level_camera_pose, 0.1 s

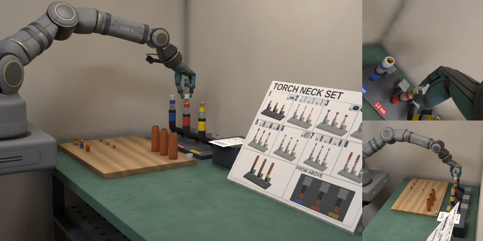R 21 206 1607, 7 99 -7, 84 -2 54, 8, tips 14 25 104, 13 53 106, 6 38 52. Base. Camera 396, 0 18 98, 100 -1 0
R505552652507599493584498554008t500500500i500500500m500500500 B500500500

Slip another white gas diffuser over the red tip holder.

R505552652508599493584497554000t501511497i501489497
